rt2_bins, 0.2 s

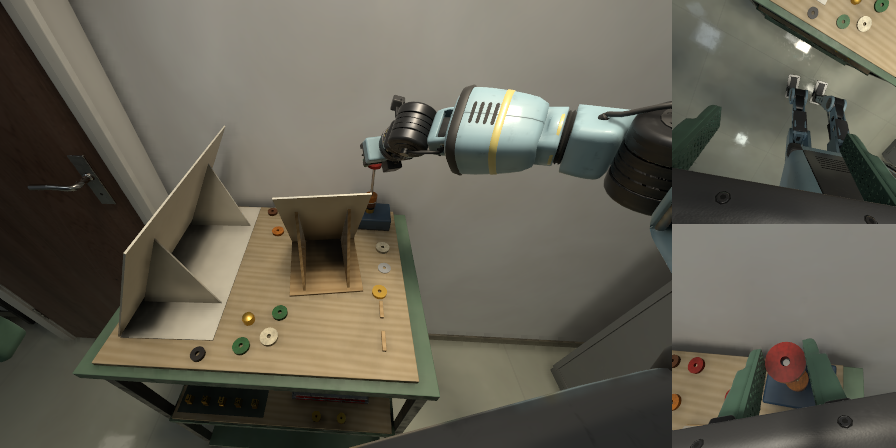R 710 -236 215, 73 2 -69, 3 -100 0, 35. L 260 240 388, 0 0 -100, 0 -100 0, 110. Base. Head -12 43. Camera 138 -17 562, 72 -15 -68, -21 -98 0

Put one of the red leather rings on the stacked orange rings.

0 128 128 118 128 128 128 185 128 128 128 128 128 128 0 128 128 128 128 128
